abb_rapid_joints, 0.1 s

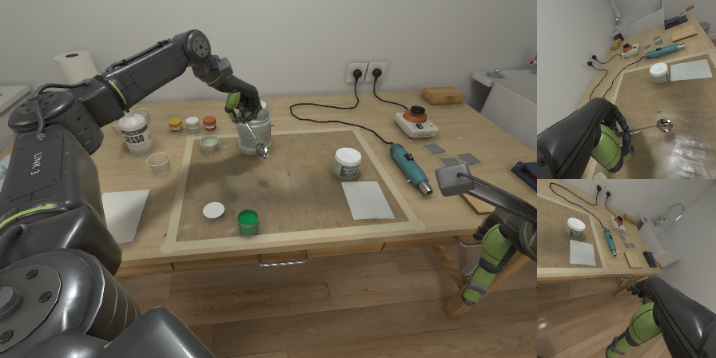R joints 101 30 -85 124 -113 95 -88, 422 -51 981, 0 0 -100, 100 0 0, 96, tips 15 -12 123, 21 106 124, 4 106 125, -13 107 122, -28 104 102. L joints 92 72 -83 68 104 -66 -16, 536 492 950, -5 -13 -99, -98 22 2, 0, tips 17 -36 106, 19 -55 108, 7 -44 68, -10 -41 61, -22 -40 55. Torso joints 341. Camera 87 55 1316, 58 46 -67, 63 -78 0
T_ROB_R: MoveAbsJ [101.3,30.0,-85.3,123.5,-113.1,95.1,-88.4], vmax, fine, tool0;
T_ROB_R: g_MoveTo 96.0;
T_ROB_R: Set_thumb [14.9,-12.0,123.1];
T_ROB_R: Set_index [21.1,105.6,124.2];
T_ROB_R: Set_middle [3.9,106.3,125.3];
T_ROB_R: Set_ring [-12.5,106.7,121.6];
T_ROB_R: Set_little [-28.2,104.4,102.2];
T_ROB_L: MoveAbsJ [92.0,71.8,-83.4,68.4,104.5,-65.6,-16.1], vmax, fine, tool0;
T_ROB_L: g_MoveTo 0.0;
T_ROB_L: Set_thumb [17.3,-35.9,106.2];
T_ROB_L: Set_index [18.7,-54.6,107.8];
T_ROB_L: Set_middle [6.6,-43.5,68.4];
T_ROB_L: Set_ring [-9.8,-41.2,60.6];
T_ROB_L: Set_little [-21.5,-40.2,54.7];
Set_torso [340.7];

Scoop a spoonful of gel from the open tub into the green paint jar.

T_ROB_L: MoveAbsJ [94.3,71.4,-83.9,68.7,97.6,-65.0,-5.8], vmax, fine, tool0;
T_ROB_L: g_MoveTo 0.3;
T_ROB_L: Set_thumb [17.7,-37.2,105.5];
T_ROB_L: Set_index [18.9,-52.9,107.0];
T_ROB_L: Set_middle [6.5,-43.5,68.4];
T_ROB_L: Set_ring [-9.9,-41.3,60.5];
T_ROB_L: Set_little [-21.2,-40.2,54.5];
